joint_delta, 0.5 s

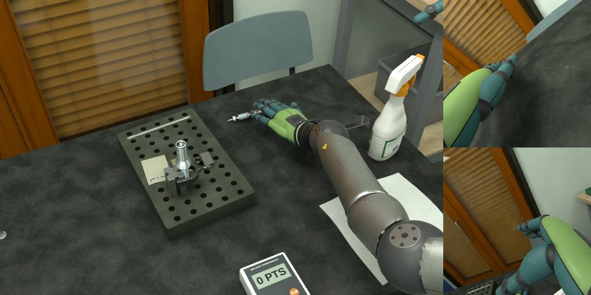R joints 34 14 -19 142 -13 -98 90, 520 -177 1234, 83 42 -36, 51 -83 21, 96, tips 15 -12 123, 21 106 124, 4 106 125, -13 107 122, -28 104 102. L joints 62 0 -83 50 24 -27 47, 711 -125 847, 30 -17 -94, -80 49 -35, 28, tips 56 -104 75, 27 -141 100, 5 -152 103, -18 -145 96, -39 -121 88. Camera 358 642 1643, 41 -59 -70, -84 -54 -3

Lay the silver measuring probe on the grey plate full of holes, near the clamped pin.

L524415468331629571403501t500500500i500497497m500498497r500500500l500498497
